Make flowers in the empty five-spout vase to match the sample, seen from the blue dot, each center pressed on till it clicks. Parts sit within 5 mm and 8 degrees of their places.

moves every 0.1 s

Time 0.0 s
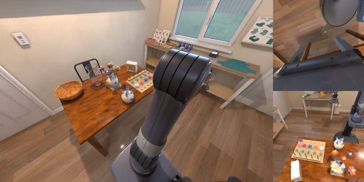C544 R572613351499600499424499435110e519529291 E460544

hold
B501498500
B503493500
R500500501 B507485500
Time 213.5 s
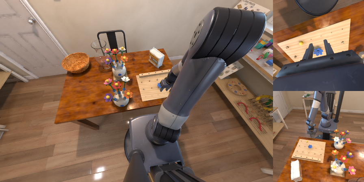C560 R550658342491600504402492481038e540527298 E492560

R546530517497500494500
R544528516497500495500
R539524515498500495500
R528517511499500496500
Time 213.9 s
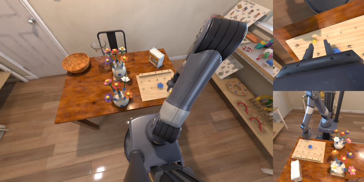C560 R569671350499600500402499481038e552537313 E492560

R517511507
R508505503
R503501500500500499500
hold
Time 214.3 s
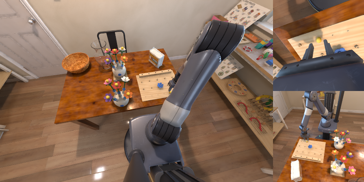C560 R573673351500600499402500482038e555540316 E492560

hold
hold
hold
R499500499
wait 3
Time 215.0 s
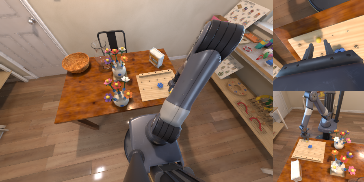C560 R572673351500600499402500481038e554540316 E492560

R500503499
R499508499
R499515500
R499519500
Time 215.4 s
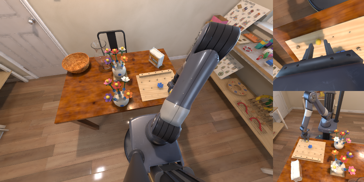C560 R572678351500600499402500482038e556542318 E492560

R500516500
R500510500
R500505500
hold
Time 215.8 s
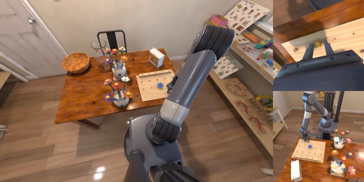C560 R572682351500600499402500481038e557545322 E492560

hold
R500499499500500500463
hold
hold
hold
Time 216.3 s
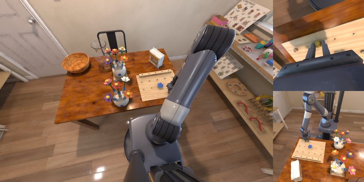C560 R572682351500600499402500481021e557545322 E492560

R500500500
hold
R500499500
R500494499
R498487499
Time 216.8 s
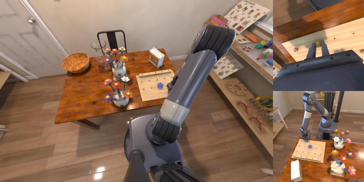C560 R572681351500600499402500481020e557545321 E492560

R490478499499500501500
R480472500498500501500
R468470500497500502500
R459471500496500503500
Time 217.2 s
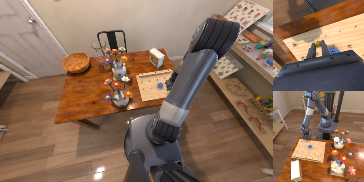C560 R564670351499600497402498481020e549537315 E492560

R455472500496500503500
R455472500496500503500
R454472500496500504500
R455472500496500504500
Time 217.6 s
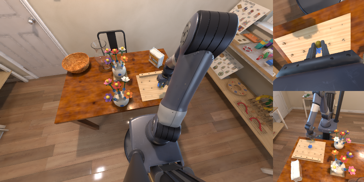C560 R544658351495599491402493482020e538531307 E492560

R455472500495500504500
R454471500495500504500
R454471500496500504500
R455471500496500504500
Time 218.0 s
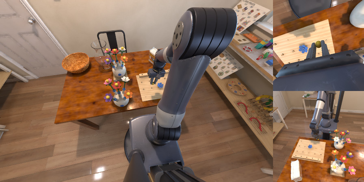C560 R525645351491598484402488482020e530528300 E492560

R456472500496501503500
R455472500496501503500
R455472500496500504500
R455471500495500504500
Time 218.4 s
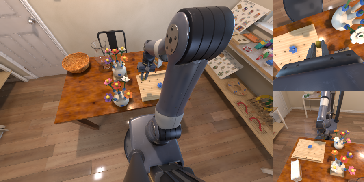C560 R505633351487597479403483483020e525526296 E492560

R455472500495500504500
R456472501496500504500
R459474500496500503500
R466478500497500503500
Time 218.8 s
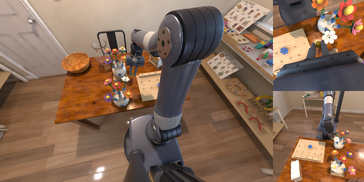C560 R486621351483595472404478485020e520526296 E492560

R475484500498500503500
R485489500498500502500
R493495500
hold
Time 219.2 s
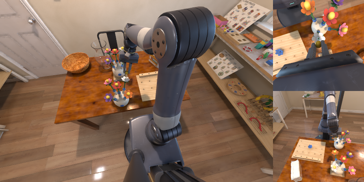C560 R478616351480593470404475485020e518527297 E492560

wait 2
R501499499
hold
R502499499
hold
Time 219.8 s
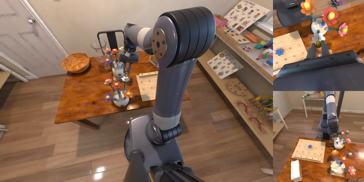C560 R478616351480593470404475485020e518527297 E492560

hold
hold
R500502499
R500506498
R499512496
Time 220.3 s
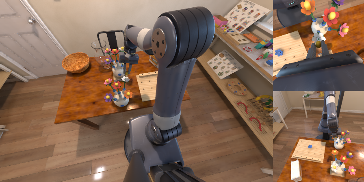C560 R478618351480593470404475485020e518527297 E492560

R497516495
R497516495
R498514495
R498511496
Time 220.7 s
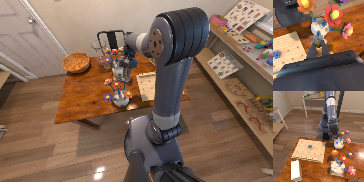C560 R477625349480593470404475485020e517528298 E492560

R498509496
R499508497
R499508497
R499508497
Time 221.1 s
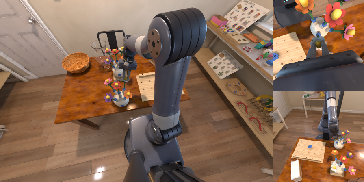C560 R476627348480593470404475485020e516528299 E492560

R499509496
R499509496500500499500
R499507496
R500502498
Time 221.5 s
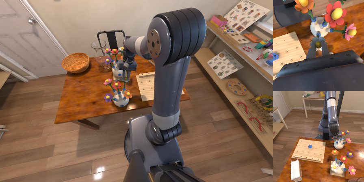C560 R476628348481594471404476485020e515528299 E492560

R501498499
R502494501
R503490502
hold
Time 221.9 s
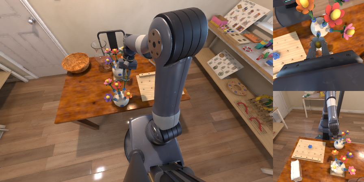C560 R476626348481594470404476485020e516528298 E492560

R502497500
hold
hold
R500502499
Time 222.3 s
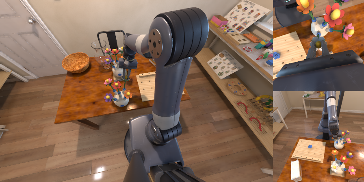C560 R477626348481594470404476485020e516528298 E492560

R499505498
R499506497
R500505497
R500503498
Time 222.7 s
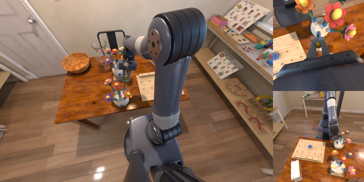C560 R476628347481594470404476485020e516528299 E492560

R500501499500500500511
hold
hold
hold
R501499500
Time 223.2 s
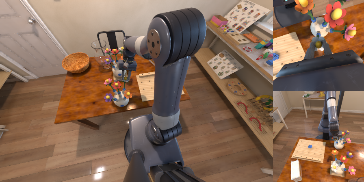C560 R476628348481594470404476485030e516528299 E492560

R503491502
R506481505500500500539
R512471504503500498500
R518466502508500495500
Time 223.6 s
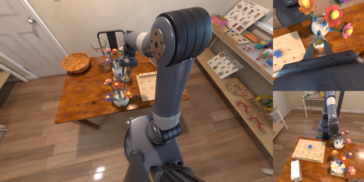C560 R478621349482594472404477485040e518527296 E492560

R523465498512500493500
R526465496513500491500
R525468495513500491500
R522472496512500492500
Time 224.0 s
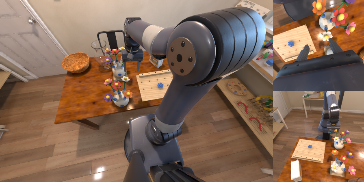C560 R489606348494599490402492482070e524522280 E492560

R516481497508500494500
R510489498505500496500
R505494499
hold
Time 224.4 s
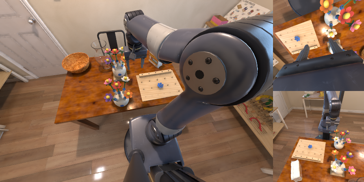C560 R493600347500600499402500481070e527521273 E492560

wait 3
R500500500
hold
R500501500
hold
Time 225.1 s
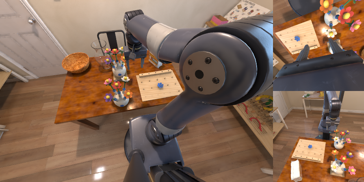C560 R493600347500600499402500481070e527521273 E492560

hold
R501499500
hold
hold
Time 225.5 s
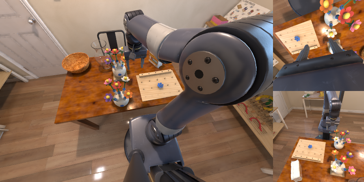C560 R493600348500600499402500481070e527521273 E492560

hold
hold
hold
hold
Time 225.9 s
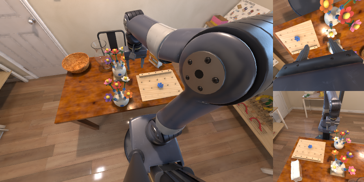C560 R493600348500600499402500481070e527521273 E492560

done
